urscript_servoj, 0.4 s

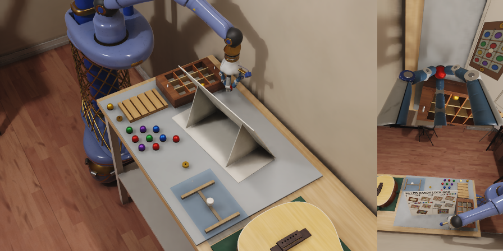R joints -35 57 -13 61 12 63 130, 591 291 81, 1 0 -100, -30 -95 -1, 20, tips 0 -18 147, 16 9 146, -16 9 147. Torso joints 532. Base. Camera 1756 -648 1441, -57 36 -73, 53 85 0
servoj([-0.6100, 0.9896, -0.2185, 1.0727, 0.2072, 1.0913, 2.2695])
rq_move(219)
set_thumb([0.000, -0.018, 0.147])
set_index([0.016, 0.009, 0.146])
set_middle([-0.016, 0.009, 0.147])
set_torso([0.532])
set_base([0.000, 0.000, 0.0000])

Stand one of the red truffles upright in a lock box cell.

servoj([-0.7183, 0.7358, -0.2729, 1.4913, 0.2294, 0.9440, 2.4328])
rq_move(246)
set_thumb([0.000, -0.014, 0.145])
set_index([0.012, 0.007, 0.144])
set_middle([-0.010, 0.006, 0.144])
set_base([0.000, 0.000, -0.0002])
